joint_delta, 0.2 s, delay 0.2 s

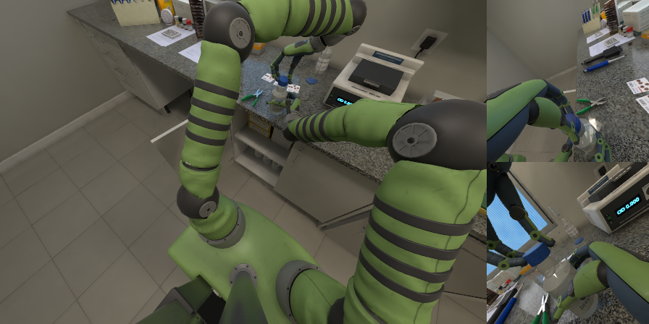R joints -47 50 -5 106 25 -42 51, 611 299 967, 33 88 -35, 94 -34 2, 71, tips 15 -4 145, 23 82 144, 6 84 144. L joints -10 33 10 75 -56 110 132, 623 286 1067, -4 10 -99, 34 -93 -11, 36, tips 15 -19 147, 23 -69 144, 6 -71 144. Torso joints 373. Camera 26 42 1469, 39 31 -87, 61 -79 0

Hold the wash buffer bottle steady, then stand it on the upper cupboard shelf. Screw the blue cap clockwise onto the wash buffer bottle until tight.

R501501500500499499501484t501529504i498474494m500486498 L478502460515506483504485t505462497i497526491m500516495
